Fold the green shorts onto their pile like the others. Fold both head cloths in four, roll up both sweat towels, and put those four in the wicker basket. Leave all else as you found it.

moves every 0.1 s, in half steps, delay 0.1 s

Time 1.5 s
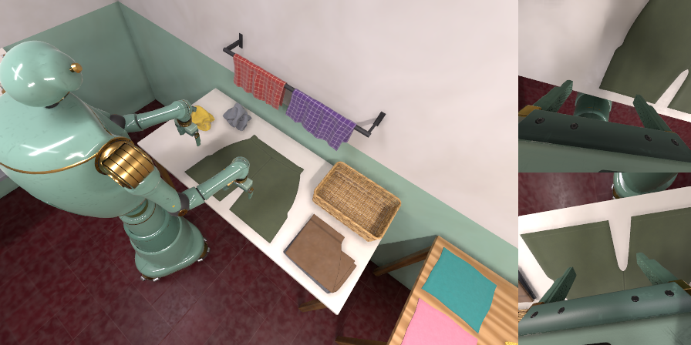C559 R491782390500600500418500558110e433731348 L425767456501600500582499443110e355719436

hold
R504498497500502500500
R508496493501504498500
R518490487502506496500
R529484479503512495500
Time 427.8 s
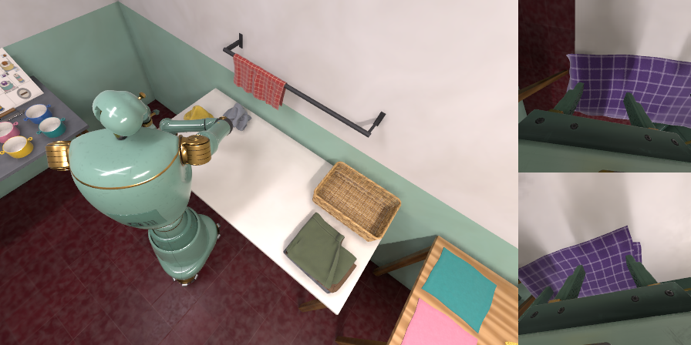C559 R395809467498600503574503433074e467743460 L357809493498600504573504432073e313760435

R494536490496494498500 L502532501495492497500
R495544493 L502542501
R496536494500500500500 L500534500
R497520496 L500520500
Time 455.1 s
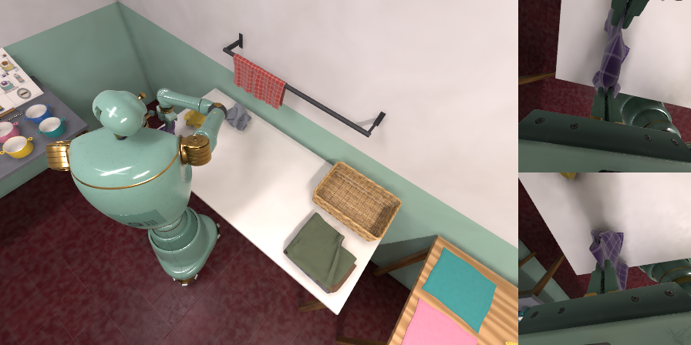C559 R384783489483598492576508436002e461727468 L368783468505598518576508436003e300754435

R460486509512500513500 L460486509510500512500e470468511
R454490511513500513500 L456490511512500513500e470478501
R453490514511500514500 L453492512511500514500e472482497
R454492515511500514500 L453492514511500514500e471478499
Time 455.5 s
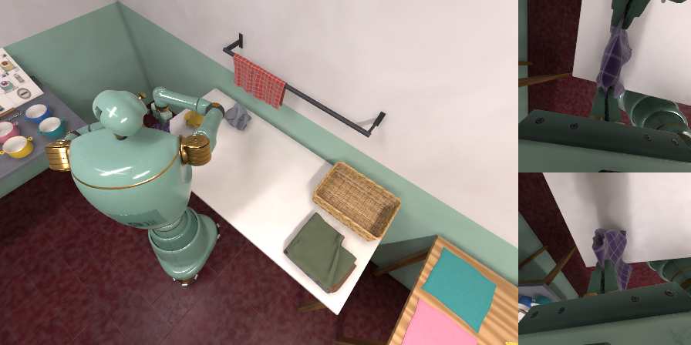C559 R375781491474597500575520437002e457729468 L359780471496596526575520437003e294749436

R454496515513500513500 L453496517511500514500e469474500
R455498518513500513500 L455498518510500512500
R457498519511500514500 L458498517510500512500
R458500517511500514500 L458502517511500514500
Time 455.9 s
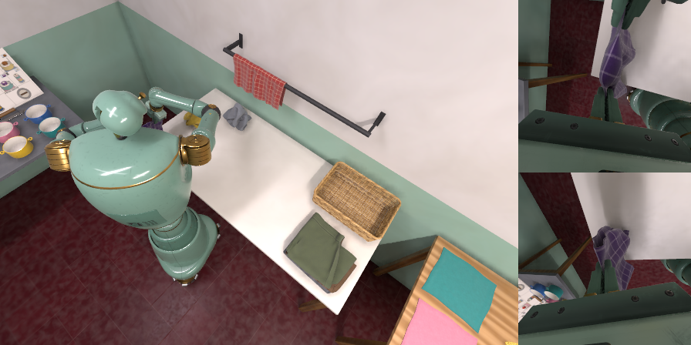C559 R365780495465593507572532439002e452732467 L348779475487593533573532439003e288745435

R460502518512500513500 L461504516511500514500
R467504517511500510500 L468504515511500510500
R475504514509500509500 L473502513507500508500
R482502509505500507500 L482502509504500506500
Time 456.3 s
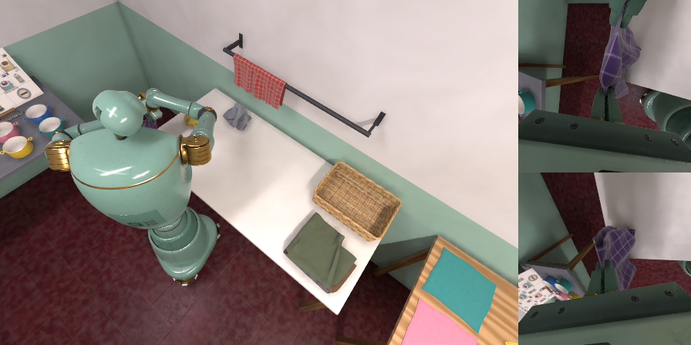C559 R357781499457589514569543442002e448735466 L340780478479589540569543442003e284745432

R489502504503500504500 L491502504503500504500
L495500502
R500500500 L498498499502500501500
hold
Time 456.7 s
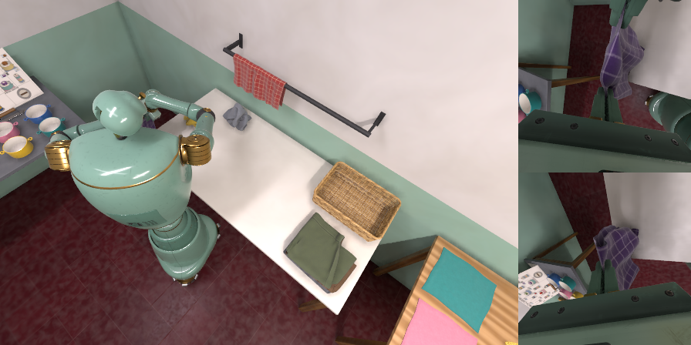C559 R355781500455588515568545443002e447735466 L338780480477588542568545443003e284745431

hold
hold
L500500500
hold
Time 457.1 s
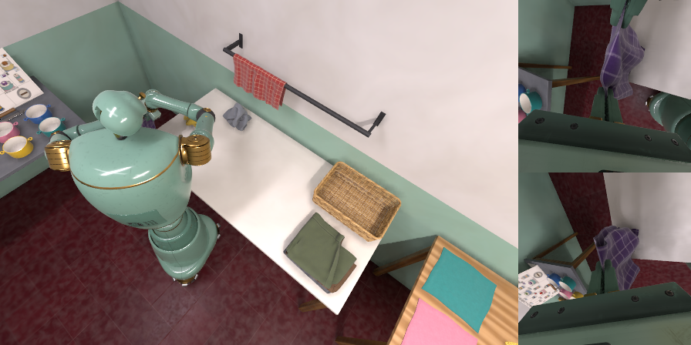C559 R355781500455588515568545443002e447735466 L338780479476588542568546443003e284745431

hold
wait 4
R502498501 L502498501
R504498504 L504498506 B498500502
R506498510502502501500 L505500512500502500500 B496500504
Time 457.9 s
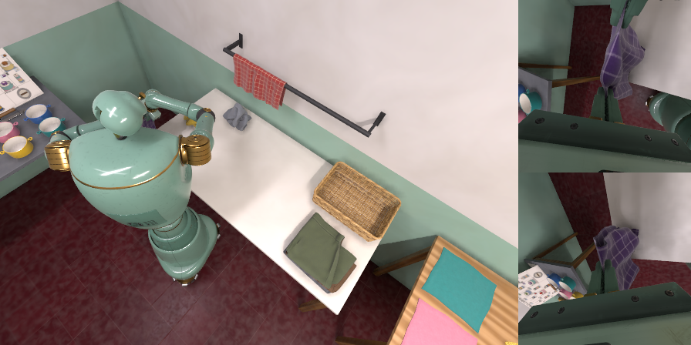C559 R355781500455588515568545443002e447735466 L338780480476588542568546443003e284746431

R508498515502504501500 L508498515 B493500506
R512500520500504500500 L512498522500504500500 B491500508
R517498524500504500500 L513498527 B489500509
R518498531500504500500 L515498532503504499500 B488500511
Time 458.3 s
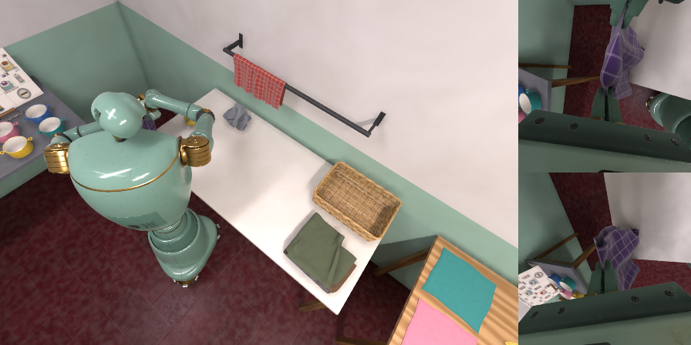C559 R355781500455588516568545443002e447735463 L338780480476588541568545443003e286746427

R518498531502504501500 L516498535503506499500 B487499512
R519498534502506501500 L515500537500506500500 B485499512
R522498536500506500500 L517498538500506500500 B485500513
R521498533500506500500 L518498536501506498500 B485500513
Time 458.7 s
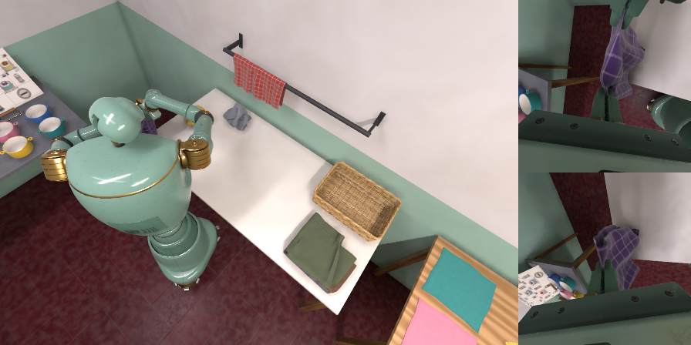C559 R355781500455588516568546442002e445734460 L339781480476588541568545442003e290746421

R519498534 L515498537503506499500 B485500513
R520498532502504501500 L515498532502506501500 B487500512
R518498527502506501500 L514498530 B488500510
R514500525 L513500527500502500500 B489500509
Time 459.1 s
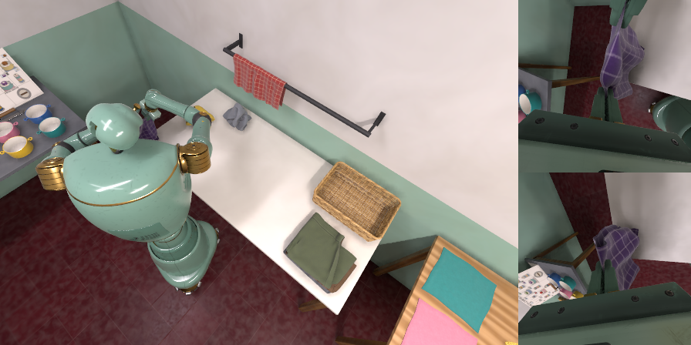C559 R355781500454588516568546443002e444733457 L338780480477588542568546442003e292746416

R511498519500502500500 L510498521500504500500 B492500508
R507498513500502500500 L506498514 B494500505
R504500509500502500500 L503500508 B496500503
hold
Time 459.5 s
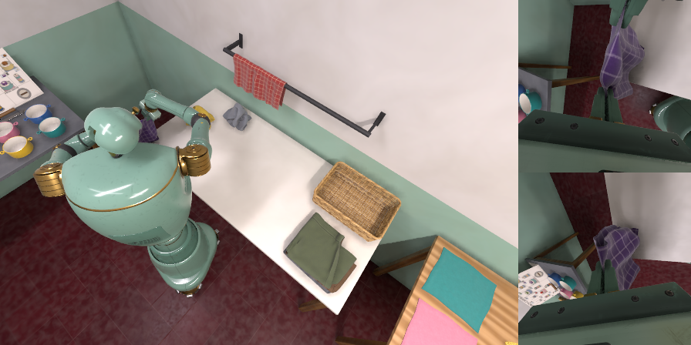C559 R355781500454588516568546443002e442733454 L338781480477588541568545442003e295745412

hold
L500500500
hold
hold
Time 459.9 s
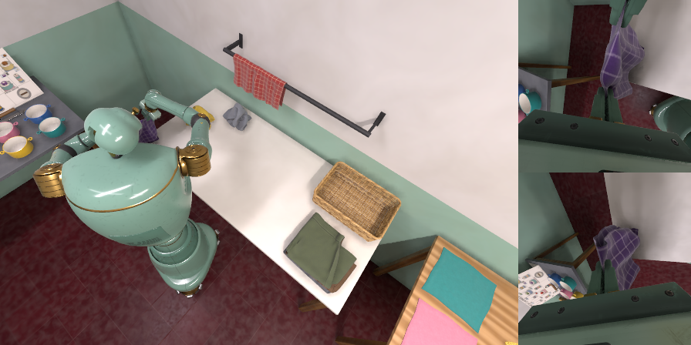C559 R355781500454588516568546443002e442733454 L338781480477588542568545443003e295745412

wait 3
R499494502502500501500 L497494501502500501500
R496490503503500504500 L496490503
R496484504504500504500 L493484505504500504500
R493478505505500507500 L492478507505500507500
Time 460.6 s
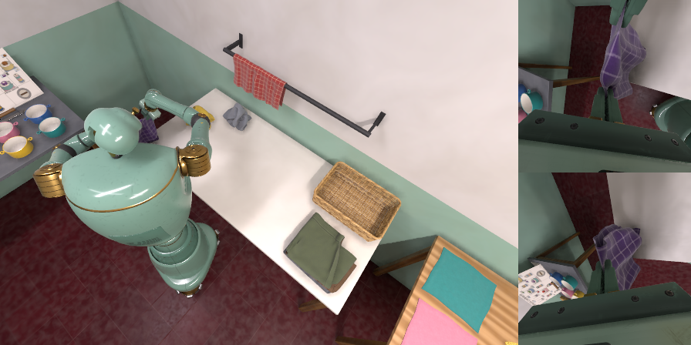C559 R354779501453586518567548444002e443732455 L337779480475587543567547443003e295744412

R492476507506500510500 L492476507509500509500
R492480507508500511500 L492478507511500510500
R496490504510500512500 L493488505510500512500
R500498500510500512500 L497498501510500512500
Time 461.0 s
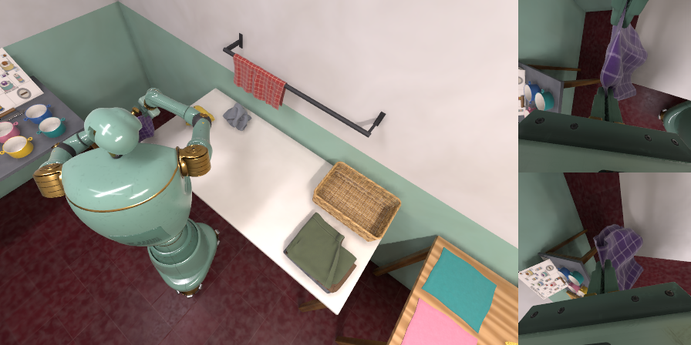C559 R353775502446581522563556447002e445733454 L335775482469582549564556447003e295743413

R504506497510500512500 L504506497510500512500
R506512492510500512500 L508512493510500512500
R510518489508500511500 L512518490508500511500
R516524486507498508500 L513524487507500508500
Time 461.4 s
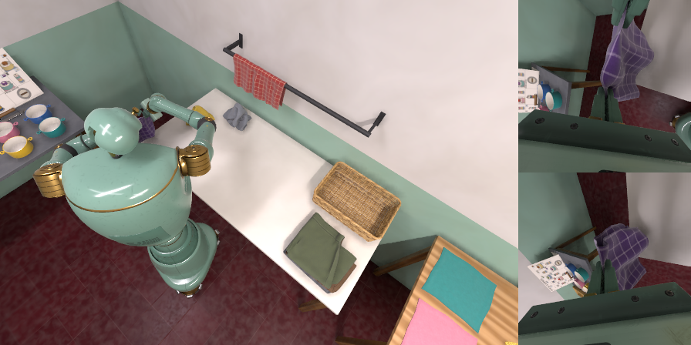C559 R354778501440575528558565451002e451739452 L337777481462575554559565451003e297746413

R520528483506498505500 L517526484505500507500
R521526481504500504500 L523526480504500504500
R524522479 L524524479503500504500
R525520477501500503500 L525518477
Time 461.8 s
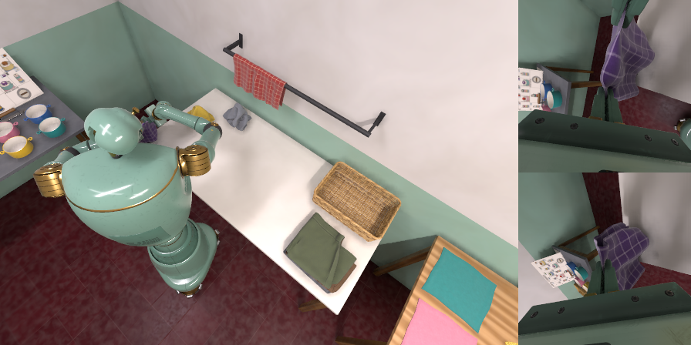C559 R358783498437572530556568453002e456743450 L341783478460572556556568453003e299749411

R527518478 L528516476
R528516476 L528516476502500501500
R526518475 L528518476
R527518478502500501500 L527518478501500503500
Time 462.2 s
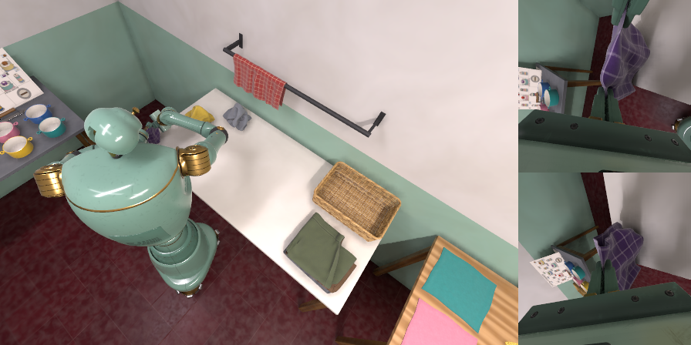C559 R365788492437571530555569453002e465747446 L348787472459571557556569454003e305755409

R526520480 L524520479
R524520479 L526520480
R524522479 L525522477e516512495
R524522479 L525522477
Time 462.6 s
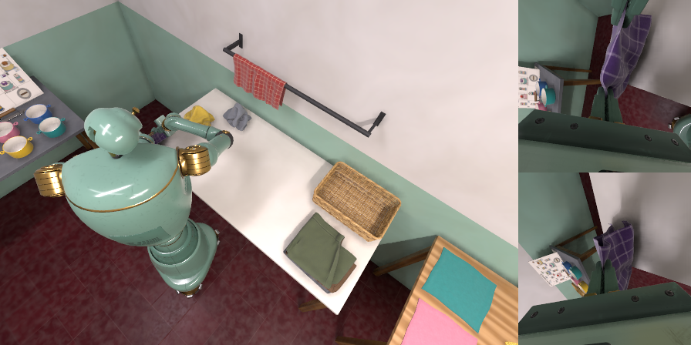C559 R370792488436571531555570454002e470749443 L353791468458571557555570454003e308758408

R524522479 L524522479
R524524479 L524522479
R524524479 L524522479501502498500
R524524479498500499500 L524524479
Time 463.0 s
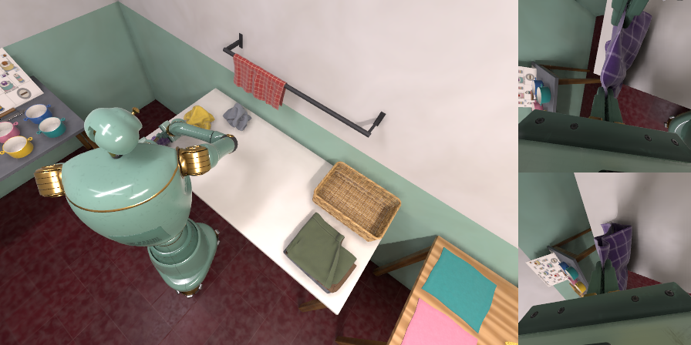C559 R376798483437571531555569454002e477751438 L359797463459571557555569454003e313762406

R523522480 L523524480498500499500
R523524480 L524524479
R524526479498500499500 L524524479
R522526478 L523524480501500498500
